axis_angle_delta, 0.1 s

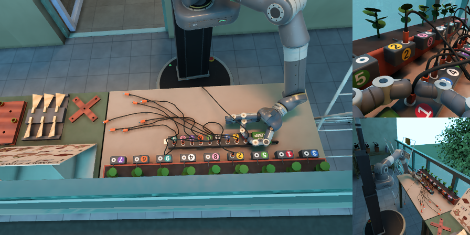R 677 106 64, 51 -84 -21, -85 -52 0, 1, tips 0 -11 156, 30 116 164, 0 13 157, -30 116 164. Base. Camera 961 -172 1009, -42 0 -91, 13 99 -7

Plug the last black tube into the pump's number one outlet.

position: -0.1 -0.2 -0.9; rotation: -0.16 0.96 -0.24 0.2; gripper: 0.0; thumb: 0.0 1.3 -0.8; index: 0.0 -0.8 0.6; middle: 0.0 -2.1 -1.2; ring: 0.0 -0.8 0.5
base: 0.0 0.0 0.0
